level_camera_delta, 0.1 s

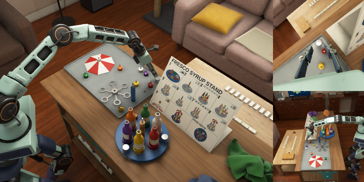R 85 1071 1069, 40 91 14, 34 0 -94, 50. Base. Camera 1184, -1 76 65, 100 1 0

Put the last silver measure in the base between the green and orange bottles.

R509518502501500500500
